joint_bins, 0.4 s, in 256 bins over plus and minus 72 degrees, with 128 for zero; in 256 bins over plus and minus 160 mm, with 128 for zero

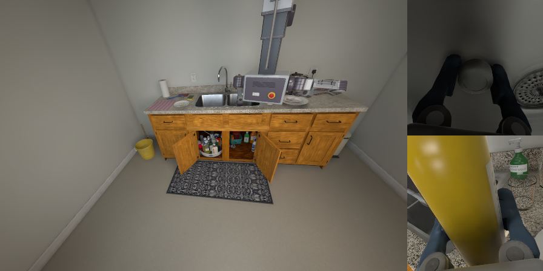R joints 75 74 69 129 -24 -4 65, 384 -118 1105, 57 82 0, 82 -57 0, 47. L joints 77 18 15 62 12 -15 66, 380 295 720, 0 0 -100, 100 0 0, 31. Torso joints 643. Base. Camera -1174 -134 1567, 69 44 -58, 48 -87 -9

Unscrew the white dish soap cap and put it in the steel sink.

128 128 128 128 128 128 128 133 128 128 128 128 128 128 128 176 128 128 128 128
